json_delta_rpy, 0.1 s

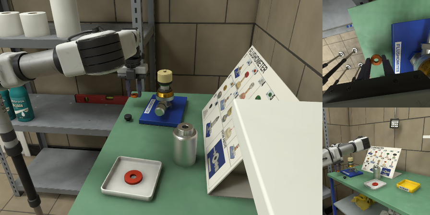R 577 334 55, 1 0 -100, 100 0 1, 31. Base. Camera 786 -557 477, -10 88 -47, 99 11 -1

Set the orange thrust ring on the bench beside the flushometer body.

{"arm": {"position": {"x": -0.3, "y": 0.2, "z": -11.6}, "grip": 0.18}}
